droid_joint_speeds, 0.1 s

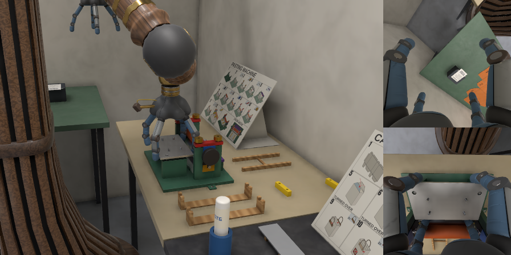R joints 67 59 -135 128 38 -81 33, 360 -183 89, 0 0 -100, 70 71 0, 156, tips 0 -90 180, 86 -1 179, -1 86 180, -85 0 179. L joints 14 93 101 130 -86 -80 -54, 204 660 383, 0 0 -100, 0 -100 0, 195, tips 0 110 179, 110 0 179, 0 -110 179, -110 0 179. Torso joints 547. Base. Camera 51 -1338 605, 30 89 -35, 95 -31 2

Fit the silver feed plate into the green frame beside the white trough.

[0.01, -0.01, -0.03, -0.06, -0.02, 0.05, -0.03, 0.28, 0.000, 0.000, 0.000, 0.000, 0.000, 0.000, 0.000, 0.000, 0.000, 0.000, 0.000, 0.000, 0.00, 0.00, 0.00, 0.00, 0.00, 0.00, 0.00, 0.00, 0.000, 0.000, 0.000, 0.000, 0.000, 0.000, 0.000, 0.000, 0.000, 0.000, 0.000, 0.000, 0.000, 0.000, 0.000, 0.00]
